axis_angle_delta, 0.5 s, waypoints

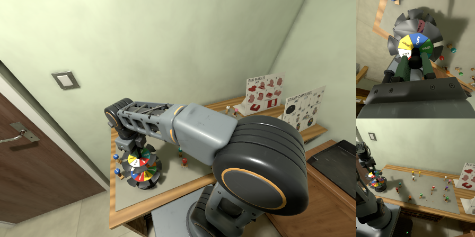R 338 185 260, 0 0 -100, 73 -68 0, 28. Base. Camera 18 136 674, 70 -27 -66, -37 -93 0

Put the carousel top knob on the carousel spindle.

position: 0.0 0.0 0.0; rotation: 0.19 -0.43 0.88 0.2; gripper: 4.3
